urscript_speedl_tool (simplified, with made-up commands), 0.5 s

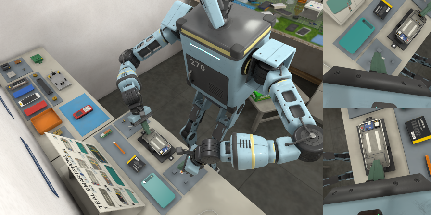R -108 941 668, 33 87 -38, -75 -1 -66, 0. L 46 890 445, -48 87 15, 33 1 94, 0. Base. Camera 1845, -3 75 66, 100 4 0

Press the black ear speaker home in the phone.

right: speedl(in_tool([-0.004, 0.000, 0.007, 0.00, 0.00, 0.00]), a=5)
right: rq_move(255)
left: speedl(in_tool([0.000, 0.000, 0.000, 0.00, 0.00, 0.00]), a=5)
left: rq_move(255)
set_base([0.000, 0.000, 0.000])
